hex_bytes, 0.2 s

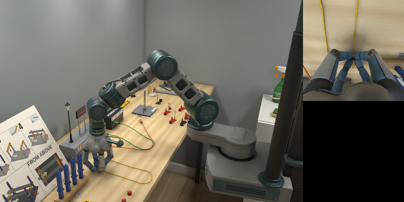R -200 762 1039, -3 100 1, -90 -2 -43, 15, tips 0 -16 158, 16 0 158, 0 18 159, -18 0 159. Base. Camera 780, 1 41 91, 100 -2 0

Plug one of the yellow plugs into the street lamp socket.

800800800800800800EE58008288007DA8007FF800800800800800800800800800
